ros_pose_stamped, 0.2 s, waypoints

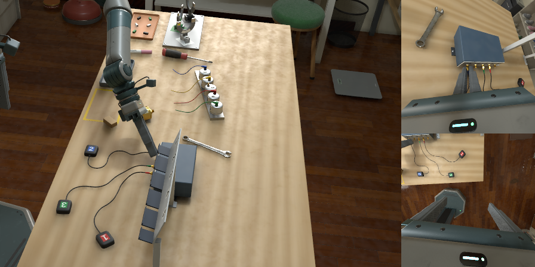R 445 -273 390, 0 0 -100, 0 -100 0, 128. L 681 146 35, 58 -35 -74, 16 -83 53, 7. Camera 1087 -1056 1136, -17 76 -63, 96 27 8
right_pose: {position: {x: 0.4455, y: -0.2733, z: 0.3898}, orientation: {x: -1.000, y: 0.000, z: 0.001, w: 0.001}}
right_gripper: {position: 0.1280}
left_pose: {position: {x: 0.6812, y: 0.1457, z: 0.0355}, orientation: {x: 0.918, y: 0.160, z: 0.273, w: 0.240}}
left_gripper: {position: 0.0072}

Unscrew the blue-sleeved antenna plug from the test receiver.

right_pose: {position: {x: 0.4452, y: -0.2729, z: 0.3900}, orientation: {x: -1.000, y: 0.000, z: 0.001, w: 0.001}}
left_pose: {position: {x: 0.6815, y: 0.1456, z: 0.0354}, orientation: {x: 0.931, y: 0.152, z: 0.273, w: 0.188}}
left_gripper: {position: 0.0172}
